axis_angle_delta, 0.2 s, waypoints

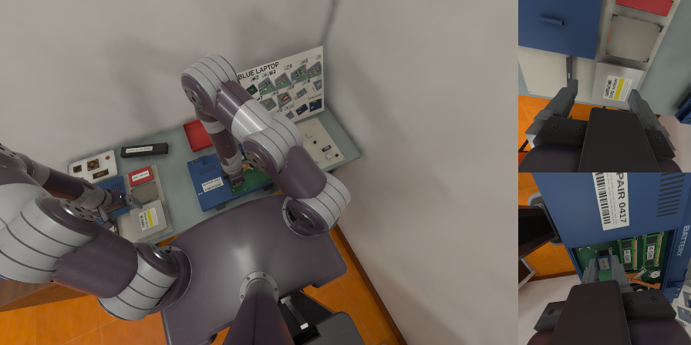R 325 -63 70, 0 -1 -100, 100 0 0, 26. L 361 364 101, 0 -1 -100, 0 -100 1, 94. Base. Camera -3 -21 863, 37 -16 -91, -40 -92 0

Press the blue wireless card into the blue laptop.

right position: 0.1 0.5 -0.3; rotation: 0.98 -0.20 0.05 0.7; gripper: 2.4
left position: 0.0 -0.1 0.0; rotation: 0.97 -0.22 -0.03 0.5
base: 0.0 0.0 0.0
